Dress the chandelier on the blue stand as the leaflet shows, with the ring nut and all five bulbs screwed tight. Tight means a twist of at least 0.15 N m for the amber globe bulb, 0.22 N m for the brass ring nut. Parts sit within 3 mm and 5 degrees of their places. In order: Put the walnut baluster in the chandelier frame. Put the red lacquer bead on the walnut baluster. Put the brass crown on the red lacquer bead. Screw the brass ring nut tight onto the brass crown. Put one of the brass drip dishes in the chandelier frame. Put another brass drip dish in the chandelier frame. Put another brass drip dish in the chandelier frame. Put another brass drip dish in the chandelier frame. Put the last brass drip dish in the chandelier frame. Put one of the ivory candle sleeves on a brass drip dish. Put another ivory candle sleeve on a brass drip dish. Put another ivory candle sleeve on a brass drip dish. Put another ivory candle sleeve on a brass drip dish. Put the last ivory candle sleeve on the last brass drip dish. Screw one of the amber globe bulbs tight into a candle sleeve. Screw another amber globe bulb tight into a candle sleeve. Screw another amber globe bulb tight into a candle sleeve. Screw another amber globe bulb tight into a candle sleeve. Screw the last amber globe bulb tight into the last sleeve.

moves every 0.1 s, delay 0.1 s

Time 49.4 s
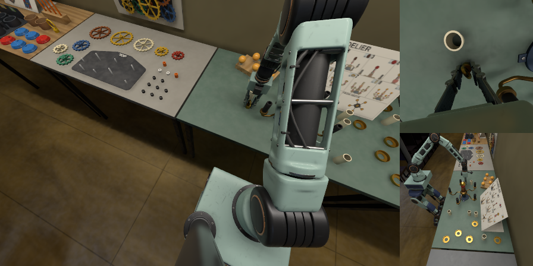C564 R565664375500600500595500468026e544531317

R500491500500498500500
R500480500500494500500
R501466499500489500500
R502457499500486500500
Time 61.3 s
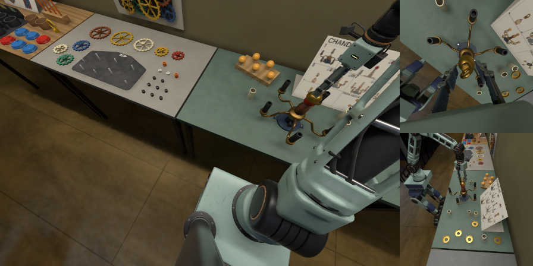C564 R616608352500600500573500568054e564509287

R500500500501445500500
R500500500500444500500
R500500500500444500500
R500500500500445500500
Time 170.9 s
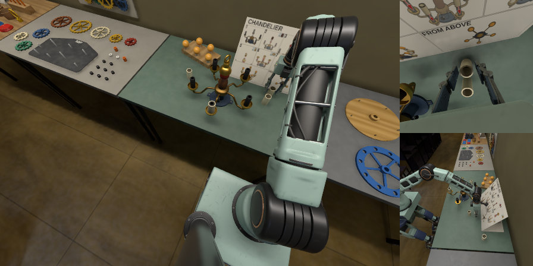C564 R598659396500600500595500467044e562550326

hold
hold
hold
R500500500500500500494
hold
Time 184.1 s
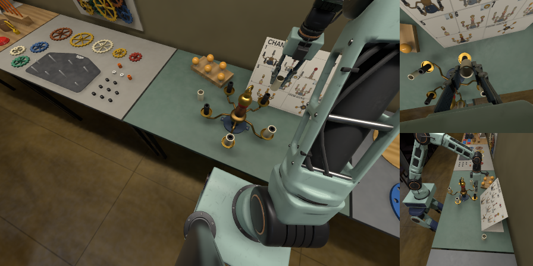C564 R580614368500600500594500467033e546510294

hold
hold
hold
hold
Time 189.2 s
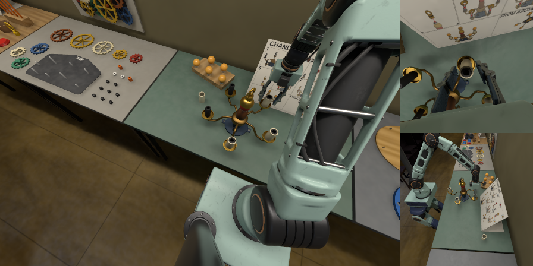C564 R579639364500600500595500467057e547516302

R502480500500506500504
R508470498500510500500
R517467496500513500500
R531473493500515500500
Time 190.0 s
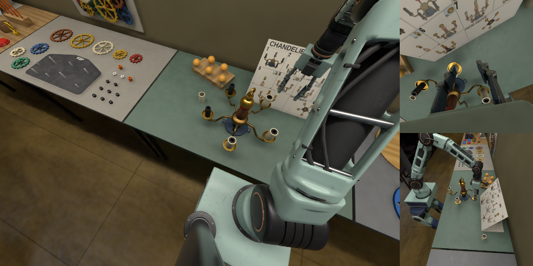C564 R598624360500600500579500439061e552513297

R552500488500517499500
R551501489500516499500
R553500488500517499500
R553500488500517500500
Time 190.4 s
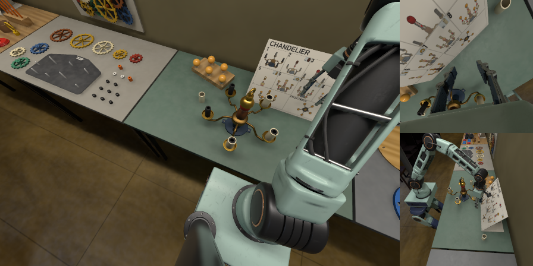C564 R621624356500600500561500421061e562518301

R553500488500517500500
R553501488500516499500
R552501489500516499500
R552502488500517499500
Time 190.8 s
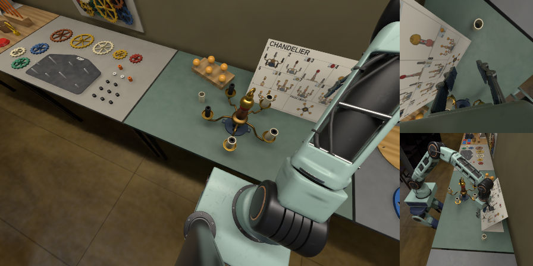C564 R644624351499600500539500408061e575527305

R552506488500517499500
R546518489501517499500
R539529491501516500500
R525535495500514500500
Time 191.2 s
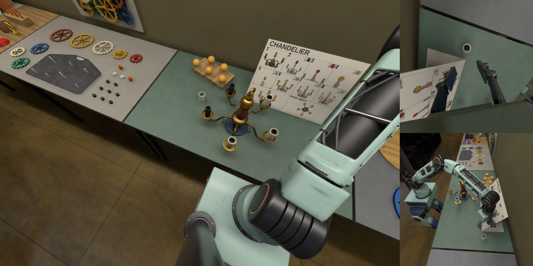C564 R666627346500600499514499401061e591540306

R513536498500512499500
R504528500501509498500
R501518500501506499500
R500508500
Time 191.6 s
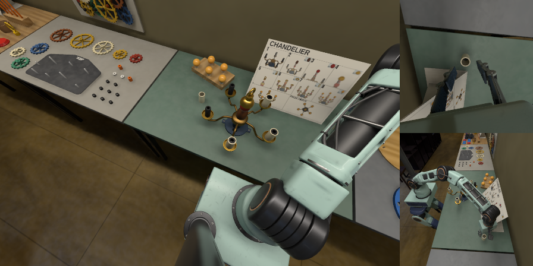C564 R673642345499600500495500400061e598550307

R500503500
hold
hold
hold
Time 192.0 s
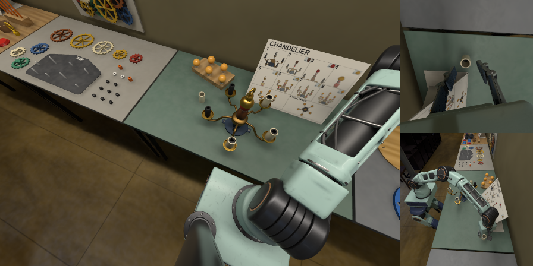C564 R673644345500600500493500400061e598551307

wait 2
R501508500
R501518501
R501527501
R501529501500501499500e501515507
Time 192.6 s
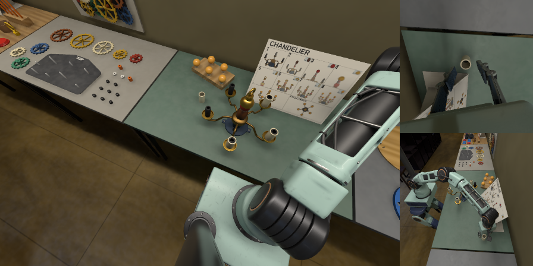C564 R673648345500600500493500400061e598553307

R501525500
R500517500
R500508500
hold
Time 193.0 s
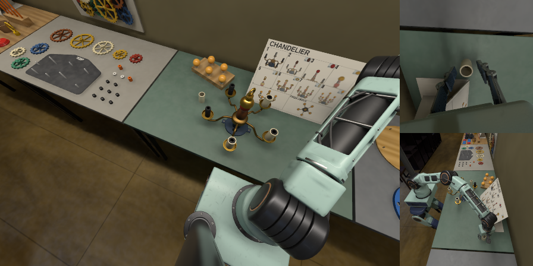C564 R674658345500600500492500400061e599558309

hold
R499500500500500500468
hold
hold
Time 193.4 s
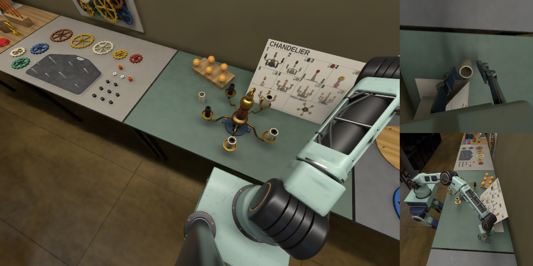C564 R674659345500600500492500400059e599558309

hold
hold
hold
hold
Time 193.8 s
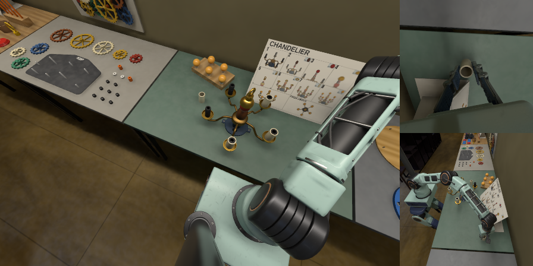C564 R674659345500600500492500400034e599558310

R500500500500500500493
R500500500500500500504
hold
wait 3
R500491500500497500500
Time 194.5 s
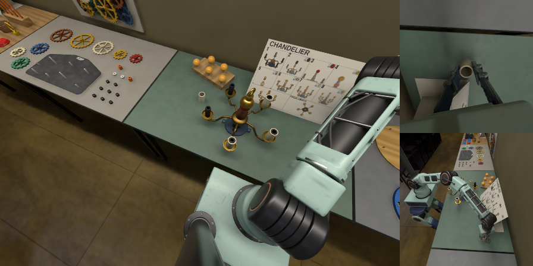C564 R674659345500600500492500400033e599558310

R500480501500494500500
R498467502500491500500
R494458503500488500500
R486454507500486501500
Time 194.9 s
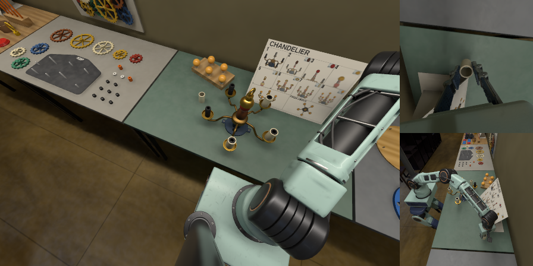C564 R673651345501600500501500400033e598554308

R479455511499485501500
R471461516499484500500
R463470519499485500500
R458479523500485500500
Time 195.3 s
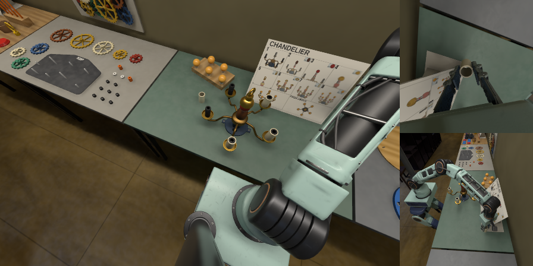C564 R667634349501600500520500402033e590541307

R455487525500485501500
R454493524499485501500e471487506
R454495524499485501500e471488506
R454495524500485501500e473489504
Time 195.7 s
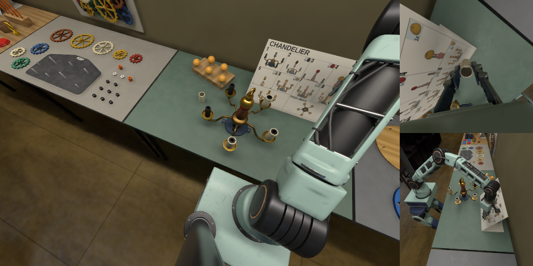C564 R645625360501600500545500410033e577532309

R452495524500485501500e474488501
R452496521500485500500e475489500
R451496520500485500500
R451496519500485501500
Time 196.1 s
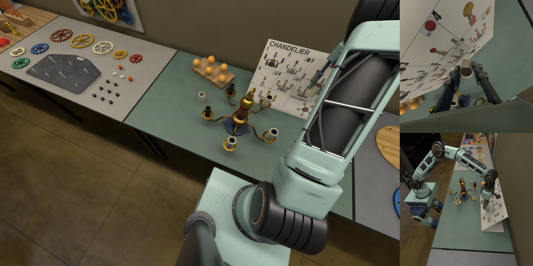C564 R624623369500600500564500423033e565527309

R451496517500485501500
R450496516500484501500
R449496515500485500500
R448496513500485500500
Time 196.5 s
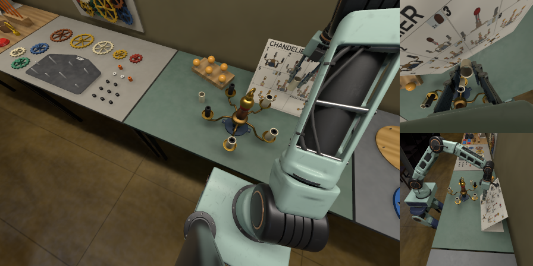C564 R602621376500600500580500440033e555522308

R448496512499485501500
R448495510499485501500
R448496509500485501500
R447496508500484500500
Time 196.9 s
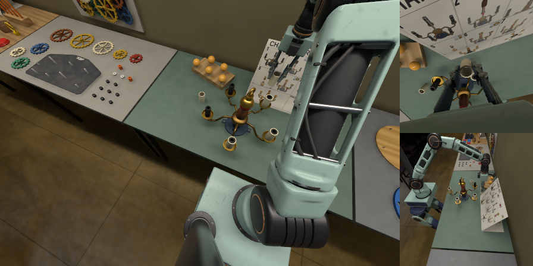C564 R579620381500600499591500459033e546519306

R449496507500485500500
R448496508500485501500e479498497
R449496508500485501500e480499499
R454497507500487500500e484500499
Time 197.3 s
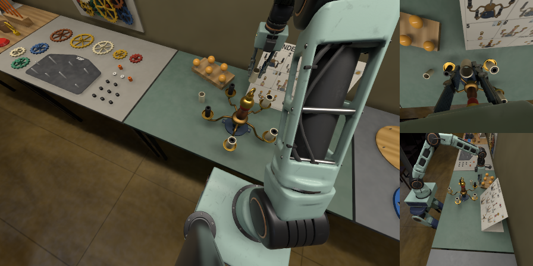C564 R556618384500600500598500482033e538517304

R461497506500489500500
R473498504500492501500
R484498502500495501500
R491499501
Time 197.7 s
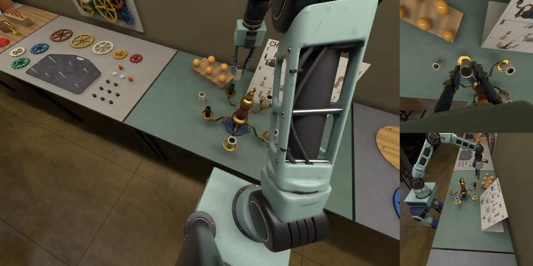C564 R540617386500600500600500499033e532518304

R497499501500499500500
R500500500
hold
hold
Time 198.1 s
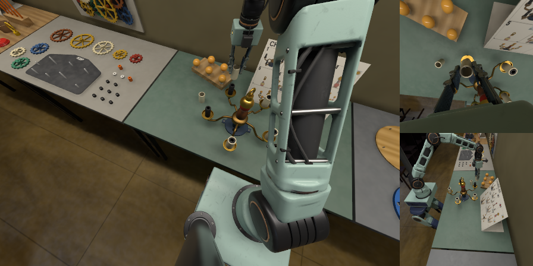C564 R537617386500600499600500501033e532518304

hold
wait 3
R500506495
R499511491
R498513489
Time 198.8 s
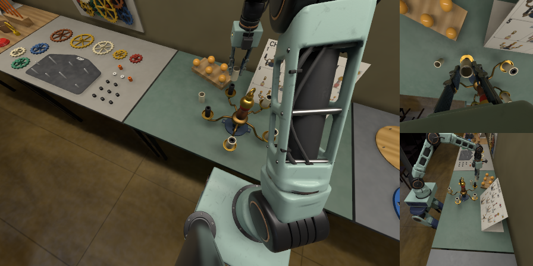C564 R537618385500600499600500501033e532518303

R499513490
R500513494
R500511499
R500511500
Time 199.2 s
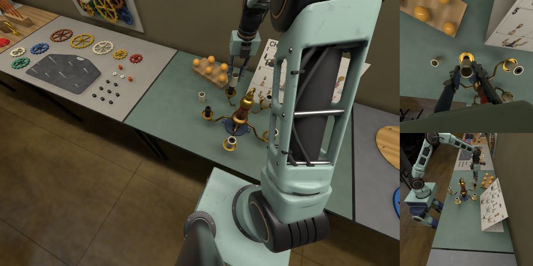C564 R537623382500600500600500501033e531517302

R500512500
R500518500
R500524500
R501524500
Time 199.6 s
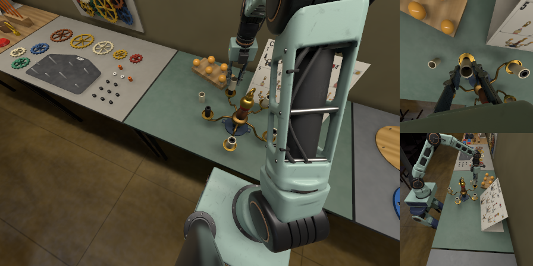C564 R537631382500600499600500501034e531519304

R501520501
R501515501501500499500
R501510501
R501504501
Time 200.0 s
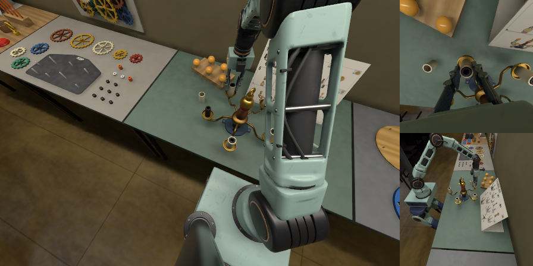C564 R537638382500600499600500501034e531522308

hold
hold
R501502501500500500523
hold
hold
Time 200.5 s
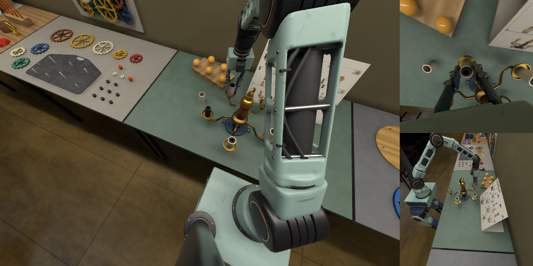C564 R537639382500600500600500501036e531522308

hold
hold
hold
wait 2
R499491500500499500500
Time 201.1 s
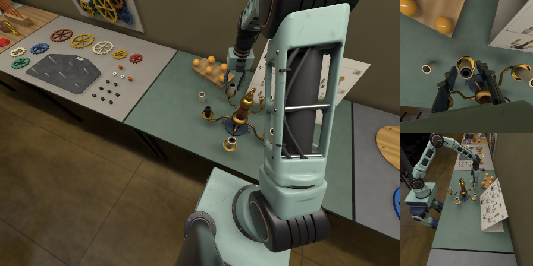C564 R537639382500600500600500501057e531522308

R498481500500498500504
R492470501500496500500
R483466501500495500500
R467473503500494500500
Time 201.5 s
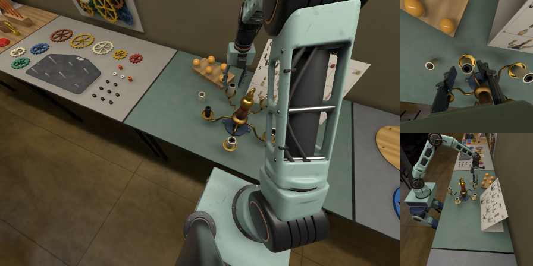C564 R536634382500600500600500503061e531520305

R455486504500494500500
R448497505500493500500
R448505505500493500500e477510504
R452518504500493500500
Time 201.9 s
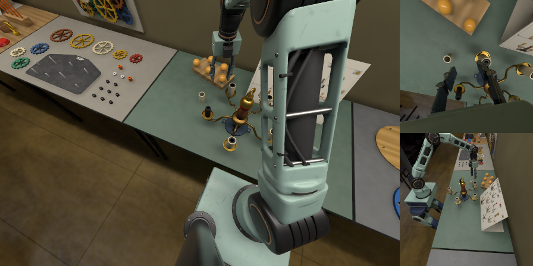C564 R518624383500600500599500514061e525519303

R461530503500494500500
R475536502500495500500
R487535502501495501500
R495528501501496501500
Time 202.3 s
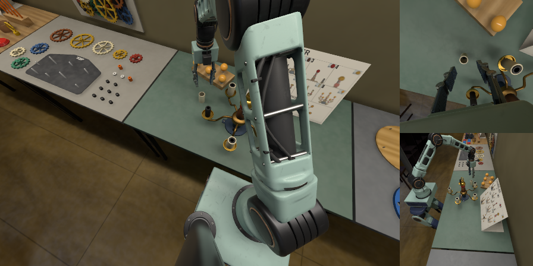C564 R501635384501600500597499523061e516526307

R500518500
R500508500500499500500
R500502500
hold
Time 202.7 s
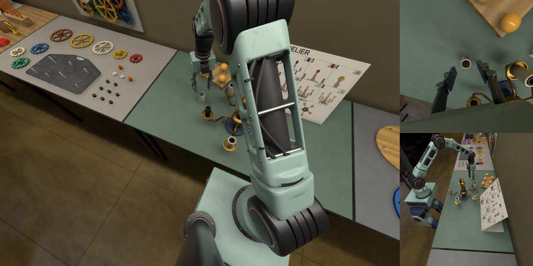C564 R499644384501600500596499527061e515529310

hold
hold
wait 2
R500509499
R499518499500500501500
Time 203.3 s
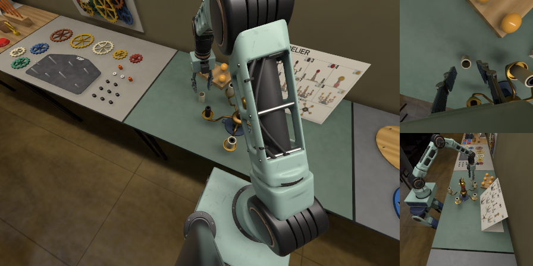C564 R499644384501600500596499527061e515529310

R499527499
R500529500
R500526499
R500516500
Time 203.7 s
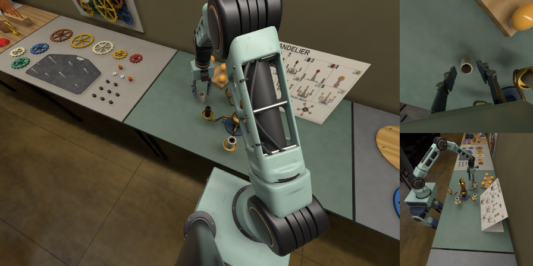C564 R499656384500600500596500527061e515534314

R500508500
hold
hold
R500499500500500500468
hold
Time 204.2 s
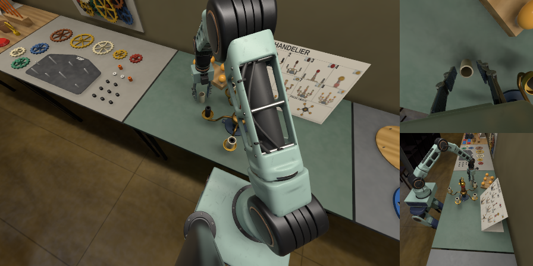C564 R499659384500600500596500527061e514536315

hold
hold
hold
hold
hold
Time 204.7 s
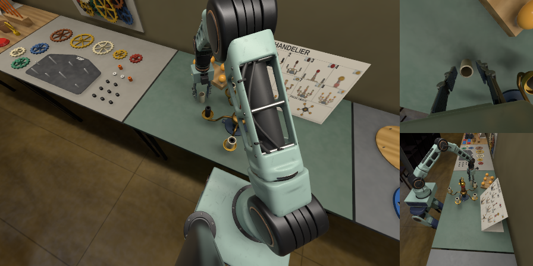C564 R499659384500600500596500527053e514536315

hold
hold
hold
R500500500500500500493
